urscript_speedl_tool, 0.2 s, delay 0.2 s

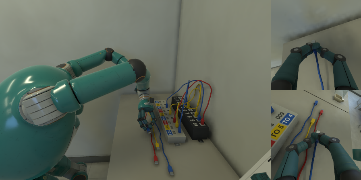R 62 429 652, 8 63 -77, -89 -30 -35, 0, tips 0 -7 142, 12 -5 142, -12 14 147. L 39 419 1145, -2 67 74, 94 27 -21, 0, tips 0 8 143, 12 3 142, -12 -14 147. Base. Camera 479, 0 33 94, 100 1 0

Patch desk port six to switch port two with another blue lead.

speedl(in_tool([0.018, -0.031, -0.029, 0.11, -0.37, 0.53]), a=5) # right
rq_move(255) # right
set_thumb([0.000, 0.000, 0.000]) # right
set_index([0.000, 0.000, 0.000]) # right
set_middle([0.000, 0.000, 0.000]) # right
speedl(in_tool([0.034, 0.055, -0.081, -0.14, -0.43, -0.58]), a=5) # left
rq_move(255) # left
set_thumb([0.000, 0.000, 0.000]) # left
set_index([0.000, 0.000, 0.000]) # left
set_middle([0.000, 0.000, 0.000]) # left
set_base([0.000, 0.000, 0.00])
